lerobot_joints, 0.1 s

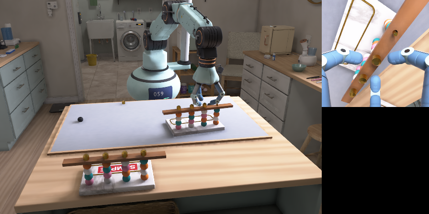R joints 0 53 49 -1 75 3, 665 -2 120, -2 -1 -100, 100 -6 -2, 44, tips 0 -30 133, 26 14 133, -26 15 133. Torso joints 317. Base. Camera 1562 -448 516, -88 27 -38, 30 95 -1
{"j1.pos": 0.0, "j2.pos": 53.1, "j3.pos": 48.9, "j4.pos": -0.5, "j5.pos": 74.8, "j6.pos": 3.4, "grip.pos": 31, "thumb_x.pos": 0.0, "thumb_y.pos": -30.2, "thumb_z.pos": 132.9, "index_x.pos": 26.0, "index_y.pos": 14.4, "index_z.pos": 132.6, "middle_x.pos": -25.6, "middle_y.pos": 14.7, "middle_z.pos": 132.7, "t1.pos": 316.8, "forward.pos": 0.0, "left.pos": 0.0, "turn_left.pos": 0.0}

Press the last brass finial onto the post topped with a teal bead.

{"j1.pos": 1.6, "j2.pos": 45.5, "j3.pos": 60.5, "j4.pos": 0.0, "j5.pos": 69.4, "j6.pos": 1.6, "grip.pos": 31, "thumb_x.pos": 0.0, "thumb_y.pos": -29.9, "thumb_z.pos": 133.2, "index_x.pos": 26.3, "index_y.pos": 14.7, "index_z.pos": 132.8, "middle_x.pos": -26.0, "middle_y.pos": 15.1, "middle_z.pos": 132.8, "t1.pos": 317.0, "forward.pos": 0.0, "left.pos": 0.2, "turn_left.pos": 0.0}
